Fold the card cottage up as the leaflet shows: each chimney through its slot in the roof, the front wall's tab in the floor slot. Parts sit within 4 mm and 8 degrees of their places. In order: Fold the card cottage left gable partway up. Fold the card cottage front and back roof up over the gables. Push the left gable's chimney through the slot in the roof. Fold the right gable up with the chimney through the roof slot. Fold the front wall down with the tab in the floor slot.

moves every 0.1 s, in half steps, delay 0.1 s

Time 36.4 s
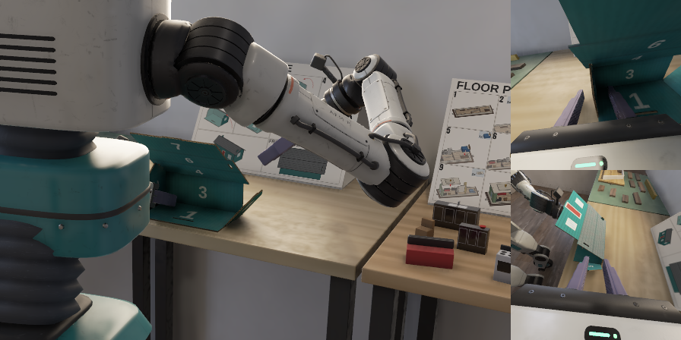C516 R506593594432567530540500592042e548572503 L451624619537538585592500460058e356606535

R492478510497500497540 L491496475502500500500e479494507
R486452519496500489540 L481494449503500497500e470502474
R480440523495500485526 L476492425505500497500e467508452
R476442524495500487500 L485490411507500496500e473510442
R467454528496500489500 L524494421509500496500e514516450
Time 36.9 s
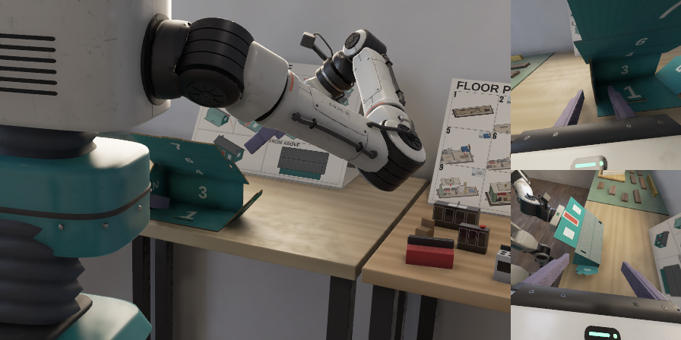C516 R503584598437572528540500592128e547567511 L447622609538535586592500460058e349605534

R455466530496500493500 L567496440509500496500e560520466
R445484530 L592500451508498498500e582514501
R439496530500500498500 L597500455508500498500e586502530
R438502528 L597498456507500496500e589496532
R442504523 L595500457507500496500e593488531
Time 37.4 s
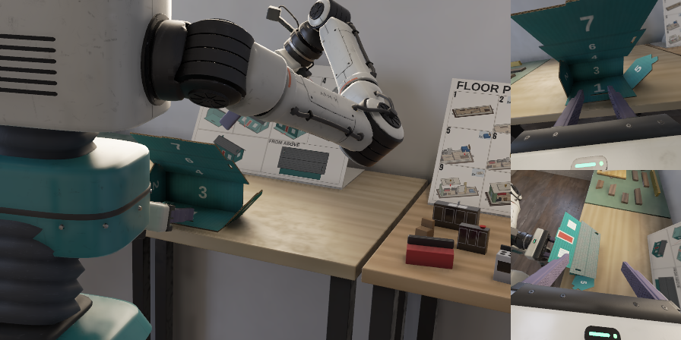C516 R490577606441577525540500592128e541563525 L464622592538527589592500460058e364609529

R455502518 L592500460507502496500e591480533
R468500515 L583500466505502497500e583482515
R481502508 L562504485504502499500e563488499
L544506503e540490497
L522504507
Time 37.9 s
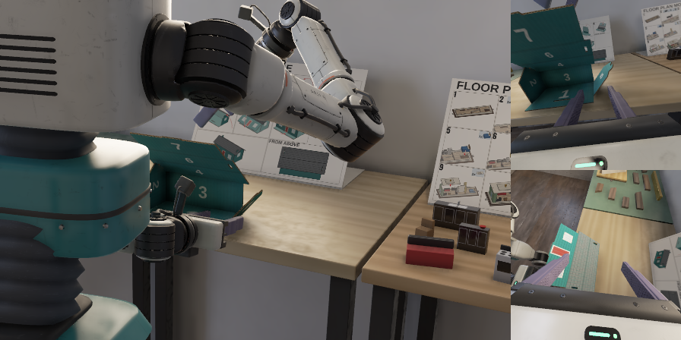C516 R479577611442577525540500592128e536563531 L487622582539519590592500461058e387605534

L507502503
hold
hold
R500500500 L509504521
L515508540
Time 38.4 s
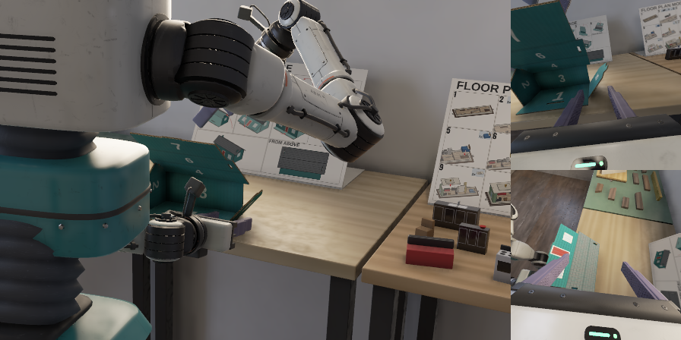C516 R479577611441577526540500592128e536564531 L490622583539519590592500460058e390604534

L515508540
L509508531500500500472
L496506521
L486502513500500500460
R496502499 L480502511500500500460
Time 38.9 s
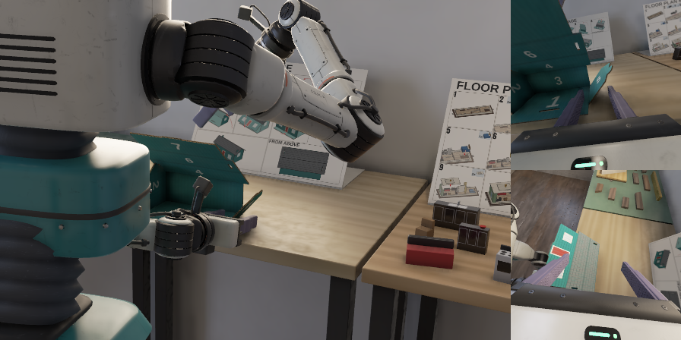C516 R479577611441577526540500592128e536564531 L493624592539519590592500460058e392602537

R492508500499500496500 L479502509500500500460
R485520497496500493500 L487502505500500500474
R480528494496500489500 L494502501
R479542490492500483500
R479550488491500479500
